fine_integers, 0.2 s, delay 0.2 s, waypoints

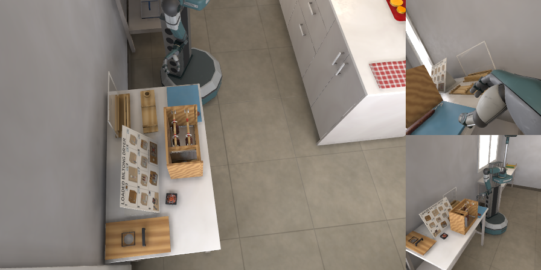R 85 -471 872, 54 -76 -36, -76 -62 16, 51, tips 15 14 124, 21 80 125, 4 79 125. Base. Camera 647 -1460 2426, -13 38 -92, 93 36 1
8454,-47118,87188,20248,-8240,12699,5092,1514,1359,12438,2083,7954,12531,372,7948,12530,0,0,0

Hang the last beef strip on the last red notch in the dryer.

12862,-52284,87331,23747,-6613,9996,5082,1523,1344,12438,2077,7930,12528,375,7955,12526,0,0,-13
